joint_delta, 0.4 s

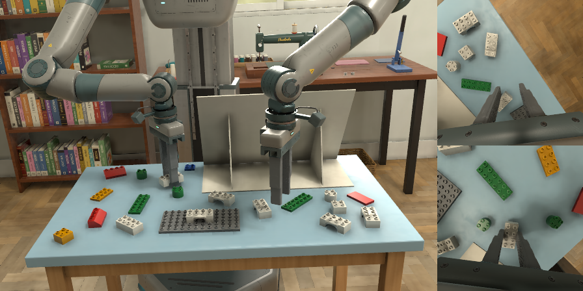R joints 44 20 -92 111 -137 89 140, 369 -17 33, 0 0 -100, -74 -67 0, 31. L joints 75 46 -113 98 73 -58 -49, 553 303 81, 0 -1 -100, 95 -31 1, 46. Torso joints 844. Base. Camera 1476 336 557, -92 -17 -36, -17 98 -5

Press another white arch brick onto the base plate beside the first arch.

R548465572438569533547469 L482572487418551558183500 B500500500
